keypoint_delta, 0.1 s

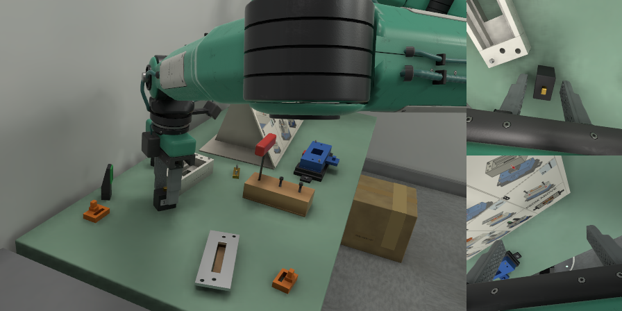R 240 187 1203, 0 100 0, 67 0 74, 110. L -78 381 666, -1 100 1, 53 1 -85, 45. Camera 1217, 5 41 91, 99 -12 0

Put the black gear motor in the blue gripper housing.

R500500500 L501500500479500534521501466
